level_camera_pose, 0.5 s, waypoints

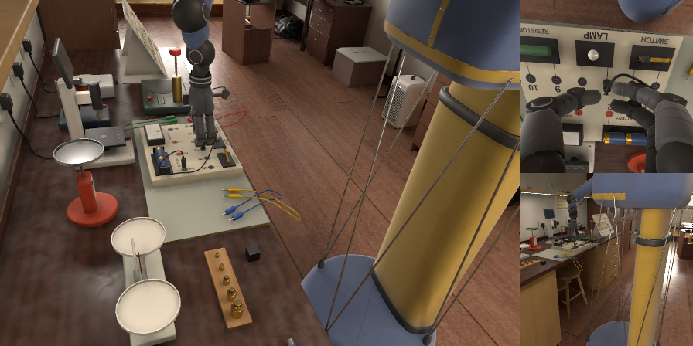R -126 597 964, 0 100 -1, 36 -1 -93, 15, tips 0 -20 158, 15 18 160, -15 18 160. Base. Camera 1431, 5 59 81, 100 -9 0
R468649491500600499536499407015t500500500i500500500m500500500 B500500500

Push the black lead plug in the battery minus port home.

R467634485500600499538499407015
